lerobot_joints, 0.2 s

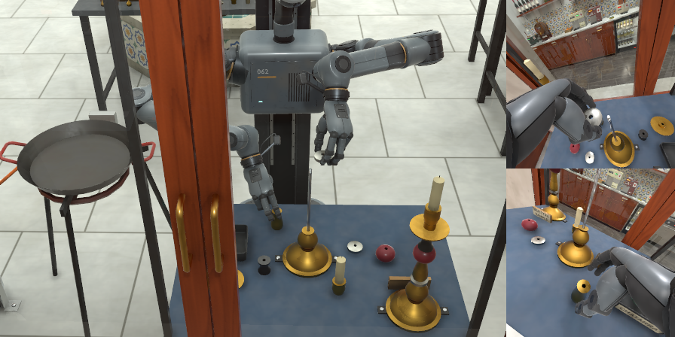R joints 58 66 -59 120 -126 59 -106, 495 -39 83, -2 30 -95, 100 8 1, 68, tips 17 5 124, 27 89 125, 6 89 125, -13 40 67. L joints 110 69 -82 110 82 -74 95, 620 85 365, 11 -30 -95, -94 -35 0, 36, tips 16 -19 123, 26 -71 125, 6 -72 124, -14 -43 56. Torso joints 520. Base. Camera 1890 -47 1314, -79 -3 -61, -1 100 -3
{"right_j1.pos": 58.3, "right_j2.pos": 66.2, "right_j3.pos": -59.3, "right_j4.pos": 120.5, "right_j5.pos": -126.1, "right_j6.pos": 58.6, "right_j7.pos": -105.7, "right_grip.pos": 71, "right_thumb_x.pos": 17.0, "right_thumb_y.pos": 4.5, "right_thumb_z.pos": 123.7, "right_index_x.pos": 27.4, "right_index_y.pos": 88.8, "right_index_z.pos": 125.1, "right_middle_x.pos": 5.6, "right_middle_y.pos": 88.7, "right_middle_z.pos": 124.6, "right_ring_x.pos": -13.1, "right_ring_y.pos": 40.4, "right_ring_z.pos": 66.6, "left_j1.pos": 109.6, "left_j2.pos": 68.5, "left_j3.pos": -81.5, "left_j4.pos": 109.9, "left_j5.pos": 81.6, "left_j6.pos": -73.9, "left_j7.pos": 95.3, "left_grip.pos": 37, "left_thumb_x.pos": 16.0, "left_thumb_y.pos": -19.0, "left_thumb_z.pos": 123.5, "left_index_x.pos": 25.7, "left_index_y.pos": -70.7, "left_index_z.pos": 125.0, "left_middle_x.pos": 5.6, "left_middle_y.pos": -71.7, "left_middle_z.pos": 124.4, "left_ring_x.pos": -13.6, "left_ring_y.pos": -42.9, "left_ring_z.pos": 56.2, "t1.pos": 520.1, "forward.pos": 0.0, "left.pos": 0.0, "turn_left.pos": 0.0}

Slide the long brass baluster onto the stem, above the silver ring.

{"right_j1.pos": 56.4, "right_j2.pos": 63.8, "right_j3.pos": -61.2, "right_j4.pos": 119.1, "right_j5.pos": -130.3, "right_j6.pos": 57.3, "right_j7.pos": -104.4, "right_grip.pos": 48, "right_thumb_x.pos": 17.0, "right_thumb_y.pos": 16.5, "right_thumb_z.pos": 123.7, "right_index_x.pos": 26.4, "right_index_y.pos": 78.8, "right_index_z.pos": 125.1, "right_middle_x.pos": 5.6, "right_middle_y.pos": 76.7, "right_middle_z.pos": 124.6, "right_ring_x.pos": -13.3, "right_ring_y.pos": 40.5, "right_ring_z.pos": 66.1, "left_j1.pos": 109.7, "left_j2.pos": 64.9, "left_j3.pos": -81.6, "left_j4.pos": 107.3, "left_j5.pos": 80.8, "left_j6.pos": -74.1, "left_j7.pos": 96.3, "left_grip.pos": 22, "left_thumb_x.pos": 18.0, "left_thumb_y.pos": -35.0, "left_thumb_z.pos": 120.5, "left_index_x.pos": 25.7, "left_index_y.pos": -64.0, "left_index_z.pos": 123.8, "left_middle_x.pos": 5.1, "left_middle_y.pos": -61.6, "left_middle_z.pos": 121.3, "left_ring_x.pos": -13.5, "left_ring_y.pos": -42.9, "left_ring_z.pos": 56.1, "t1.pos": 520.1, "forward.pos": 0.0, "left.pos": 0.0, "turn_left.pos": 0.0}
